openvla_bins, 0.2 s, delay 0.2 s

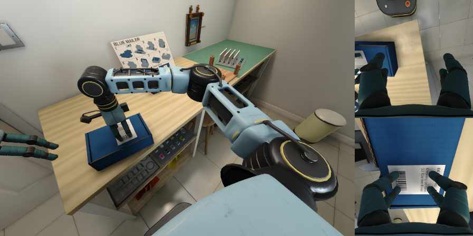R -225 50 486, -1 67 74, -52 -64 57, 57, tips 18 -37 131, 19 37 131, -19 37 131, -19 -37 131. L -396 117 298, 4 66 75, -85 42 -32, 112, tips 19 66 131, 19 -66 131, -19 -66 131, -19 66 131. Base. Head -36 47. Camera 1276, 0 -68 -73

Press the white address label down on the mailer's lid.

128 124 124 128 128 128 135 128 127 128 128 128 128 128 128 128 128 128 128 128 128 128 128 128 128 255 128 128 128 128 128 128 128 128 128 128 128 128 128 128 128 128 128
